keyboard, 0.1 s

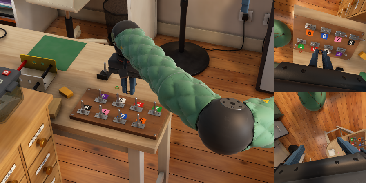R 347 733 1277, 0 100 0, -47 0 -88, 110. L -42 959 1113, 0 100 0, -94 0 34, 15. Camera 1056, -1 66 75, 100 2 0

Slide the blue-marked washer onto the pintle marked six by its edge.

L> a7 f1 s14 x6
